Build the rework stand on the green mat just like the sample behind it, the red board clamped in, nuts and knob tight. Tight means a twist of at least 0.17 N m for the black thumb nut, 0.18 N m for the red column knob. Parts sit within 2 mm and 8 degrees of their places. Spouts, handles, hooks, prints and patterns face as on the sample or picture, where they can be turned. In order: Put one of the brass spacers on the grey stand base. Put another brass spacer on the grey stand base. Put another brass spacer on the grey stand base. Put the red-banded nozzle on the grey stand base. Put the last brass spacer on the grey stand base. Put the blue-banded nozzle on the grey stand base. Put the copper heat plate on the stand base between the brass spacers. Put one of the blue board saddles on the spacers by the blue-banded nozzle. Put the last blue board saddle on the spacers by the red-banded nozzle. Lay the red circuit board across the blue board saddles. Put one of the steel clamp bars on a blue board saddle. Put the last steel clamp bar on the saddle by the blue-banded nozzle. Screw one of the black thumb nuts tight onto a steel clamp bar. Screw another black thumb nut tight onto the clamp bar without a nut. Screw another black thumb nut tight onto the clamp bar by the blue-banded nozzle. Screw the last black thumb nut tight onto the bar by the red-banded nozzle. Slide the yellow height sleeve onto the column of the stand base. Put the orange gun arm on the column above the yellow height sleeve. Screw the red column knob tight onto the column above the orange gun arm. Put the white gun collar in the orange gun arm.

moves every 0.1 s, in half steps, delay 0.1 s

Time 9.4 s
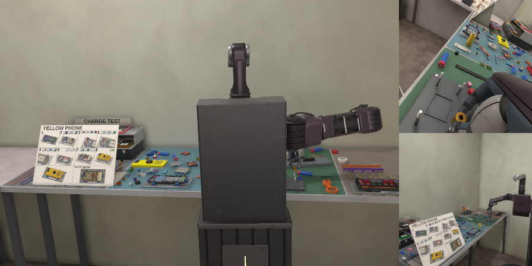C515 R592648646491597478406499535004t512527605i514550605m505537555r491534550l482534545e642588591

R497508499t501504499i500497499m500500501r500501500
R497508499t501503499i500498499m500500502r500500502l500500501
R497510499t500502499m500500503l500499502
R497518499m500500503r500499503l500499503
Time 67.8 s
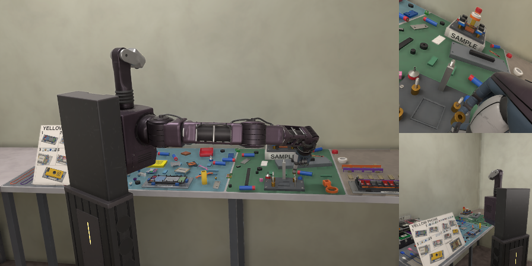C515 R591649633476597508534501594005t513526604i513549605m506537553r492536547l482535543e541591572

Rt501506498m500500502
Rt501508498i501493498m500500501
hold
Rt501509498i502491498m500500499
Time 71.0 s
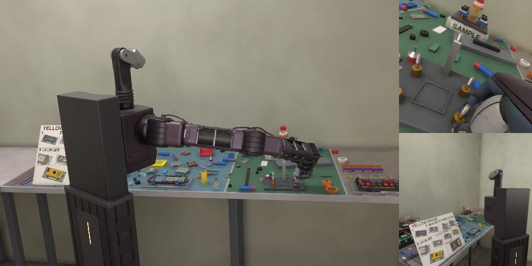C515 R591661633474596512535497594007t512525604i513551605m506537556r492535549l482534545e541599576

Rt501490500i500511500m500499503r500500502l500500501
Rt500494500m500499504r500500503
Rm500500505r500500503l500500501
Ri499501500r500500503l500500501
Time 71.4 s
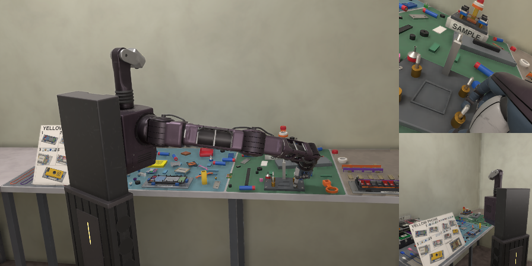C515 R591661633474596512535497594020t513517604i513562605m506536560r492535552l481534546e541599576

Rm500500503l500500501
Rr500500502l500500501
Rl501500501
Rl501500501
Rr500499501l501499503
R498496501
R498492501
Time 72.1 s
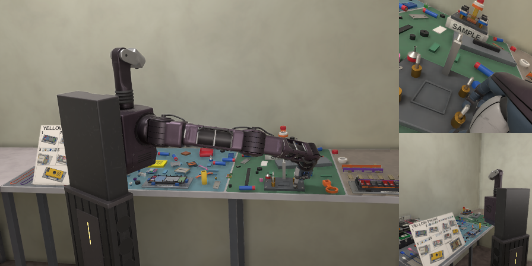C515 R591661633474596512535497594020t513517604i512562605m506536562r492534556l482533550e541599576

R496484501
R496460501
R492434503
R477416513498500497500
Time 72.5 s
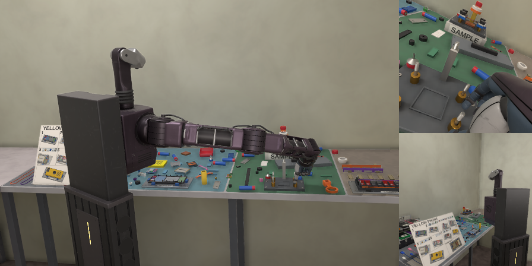C515 R591653633474596512535497594020t513517604i512562605m506536562r492534556l482533550e541595573

R457414530497500495500
R427444553495502493500
R404480571497502492500
R393502581498502494500
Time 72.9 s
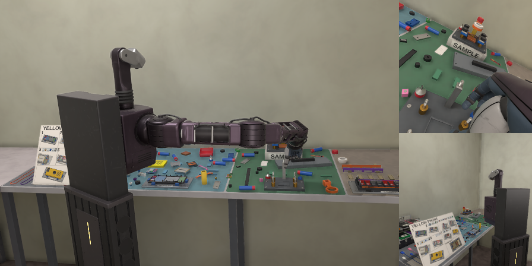C515 R577642643480597510536498593020t513517604i512562605m506536562r492534556l482533550e539588565

R391508582497502495500e503482515
R393510584497502495500e508480533
R395510587498500494500e511476551
R402510590497502492500e512480570
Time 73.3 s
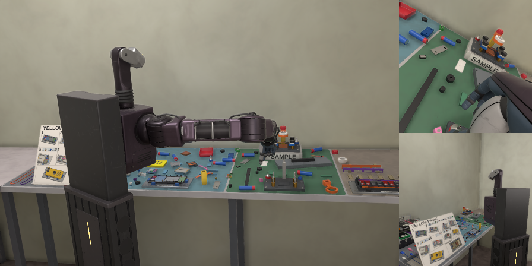C515 R555644660484598508537498593020t513517604i512562606m506536562r492534556l482533550e541584572

R407508594497502492500
R410510601495502493500
R415510602497502495500
R421508608498502494500
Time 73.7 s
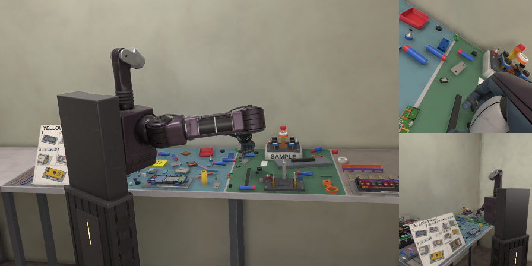C515 R536646681489599505537499593020t513517604i512562606m506536562r492534556l482533550e542583593

R427508609498502494500e479502624
R429508612497502492500
R433508614497502492500
R436510615498502494500
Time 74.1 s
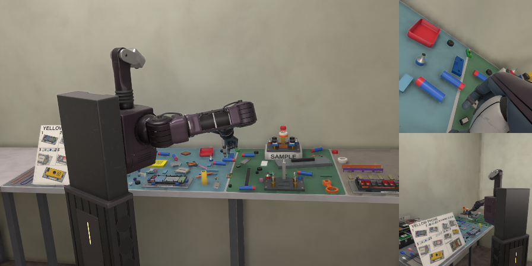C515 R522648704494600503538500592020t513517604i512562605m506536562r492534556l482533550e535584620

R439510615498502494500e431516618
R440510614497502492500e418514613
R446514601497502492500
R460526572
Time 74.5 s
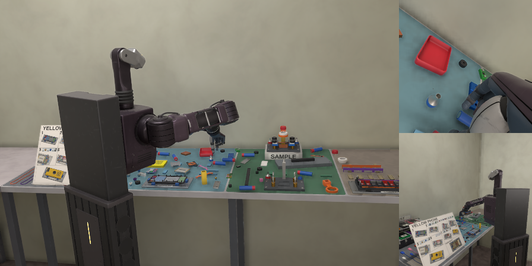C515 R509651728498600500539501592020t513517604i512562606m506536562r492534556l482533550e518588643

R480532538501502497500
R495522513
hold
R502500499
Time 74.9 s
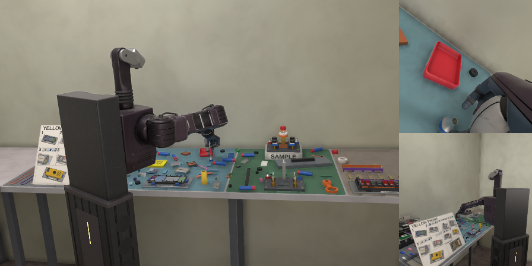C515 R506656733499600500540500592020t513517604i512562606m506536562r492534556l482533550e512592648

hold
hold
R500504500
R502512499
R499522498
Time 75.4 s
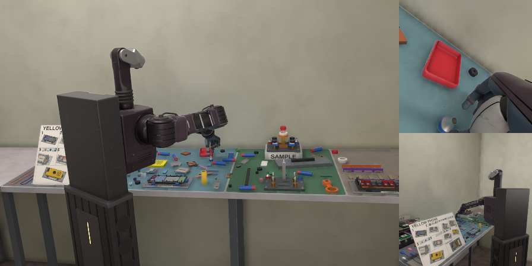C515 R507657733500600500540500592020t513517604i512562605m506536562r492534556l482533550e512593648

R499528498
R497532499
R497530499
R497520499
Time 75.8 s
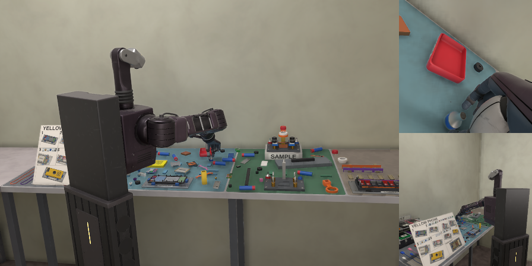C515 R507663733500600500540500592020t513517604i512562606m506536562r492534556l482533550e511597648

R497510499
hold
hold
Rt500501500i500498500
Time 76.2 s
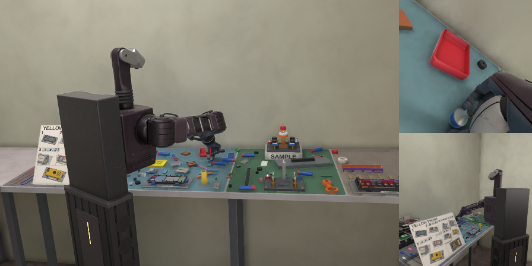C515 R507665733500600500540500592020t513517604i512562606m506536562r492534556l482533550e511598648

Rt500505500i500494500
hold
R497500499i500494500
Rt499504500
hold
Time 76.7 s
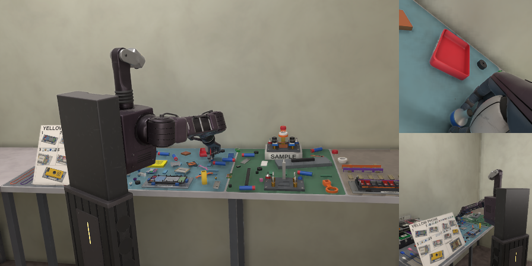C515 R507665733500600500540500592012t513521604i512555606m506536562r492534556l482533550e511599648

Rt500503500i501495499
Rt501507498i502490497m500500498r500500498l500500498
Rt501508498i502490497m500500497
Rt501506498i501493498r500500497
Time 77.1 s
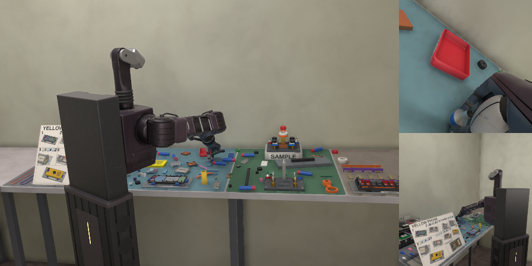C515 R507665733500600500540500592009t512523604i513552605m506536561r492534555l482533549e511599648

Rm500500497l501500498
Rt501506499r500500498
Rt501507499m500500497r500500498l500500498
Rr500500498l500500498
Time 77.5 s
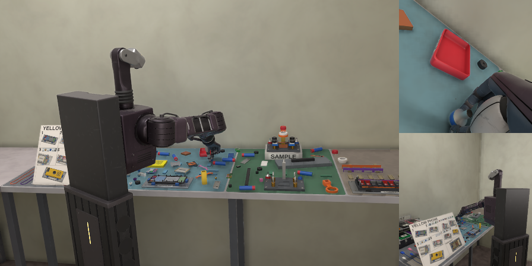C515 R507665733500600500540500592009t513523604i513552605m506536558r492534552l483533547e511599648

Rm500500498r500500498
Rt501506499m500501498r500501498l500501499
Rt500505499i500495499
Rt500504499i500496499m499500500
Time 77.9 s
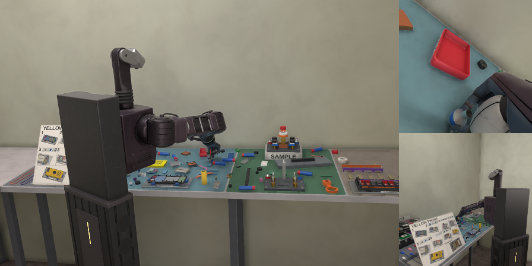C515 R507665733500600500540500592009t513523604i513552605m506537555r492534549l482534545e511599648

R497478499499502498500m500500501r500501501
R497446499499508498500t501503499i501497499m500500502l500500501e504462502
R513422491500518500500t501502500i500498500m500500502r500500502l500500502e516442489
R540414477500528500500m500500502
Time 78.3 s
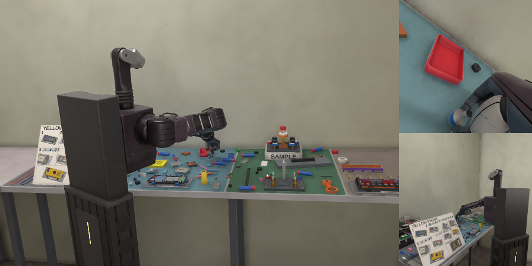C515 R508656732500600500546500589010t513523604i513553605m506537557r492535551l482534546e512592648

R570432461500534500500t500504499i500496499
R596462449500534500500t500503499
R607488443500534500500t500504499e545486452
R612496440500534500500t500503500i500497500m500500501r500500501e541492454
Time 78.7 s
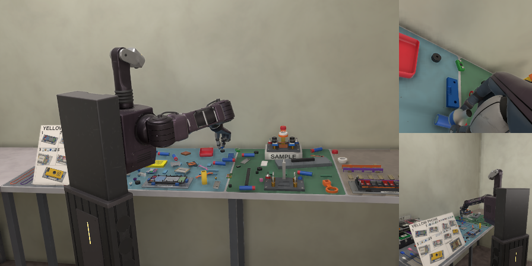C515 R527647723500600500566500575010t513523604i513553605m506537558r492535551l482534547e521585640

R608498438498534501500l500499501e537496455
R607498433498534501500e534496455
R603500431499534498500m500500501e531500457
R600498426499534498500t500502499r500500501e530500455
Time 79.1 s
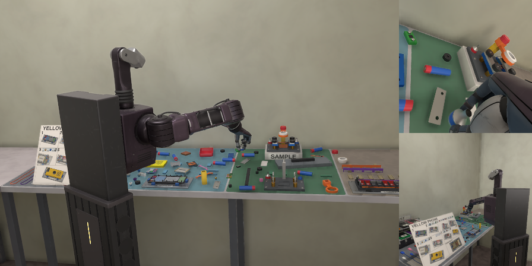C515 R550647709499600500583501556010t513523605i513553606m506537559r492535552l482533548e529585630

R595498420499534498500m500500501l501500501e529500451
R593498414500534500500m499500501e528496449
R587498411500534500500
R583498406500534500500m500500501r500499501
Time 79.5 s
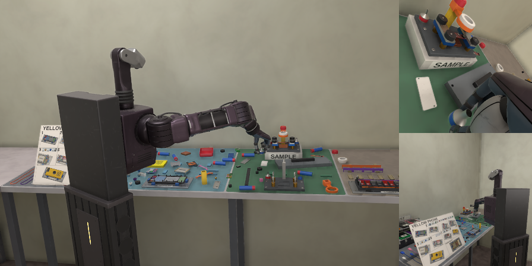C515 R570647691499600500594501534010t513522604i513553606m505537560r492534553l482533548e535584619

R577498403499534498500t500502500
R572498400499534498500m500500501
R570500398500534500500l500500501e516500445
R569500396500534500500e513498452
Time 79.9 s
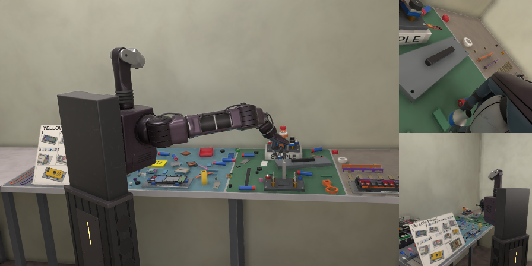C515 R587647670499600500600501509010t513522605i513552606m505537561r492534554l483533549e540585606

R566510401498534501500e508508458
R561526409498532501500e505518472
R543542439499526498500
R518554473499518498500
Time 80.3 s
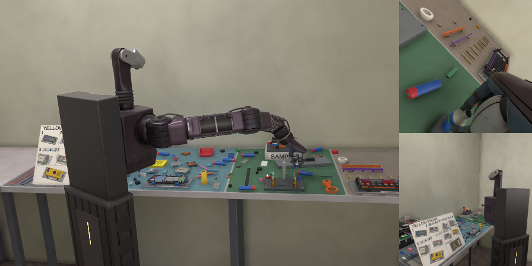C515 R600652652498600500599502486010t513522605i513552606m505537561r492534554l482533549e541588600

R499544496499510498500i500498499
hold
hold
hold
